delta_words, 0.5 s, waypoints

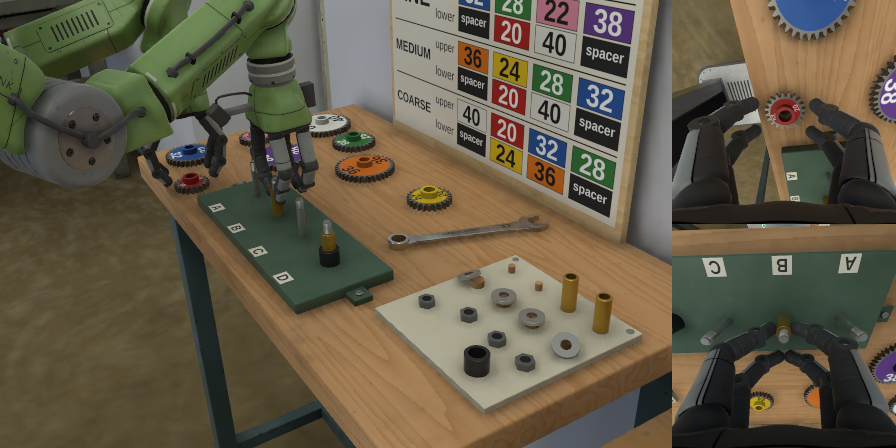R -94 410 890, 2 100 2, -48 -1 88, 14, tips 19 -15 147, 18 15 147, -18 8 144, -18 -7 144. L -259 433 1029, 0 100 0, 94 0 34, 55, tips 18 35 147, 18 -36 147, -18 -36 147, -18 36 147. Base. Camera 466, -3 47 88, 100 7 0

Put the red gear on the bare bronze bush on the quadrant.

R up 13 open 11t500494500i500506500m500511502r500489502 L down 21 tipaway 0 open 1i500500500m500500500r500500500 B500500500
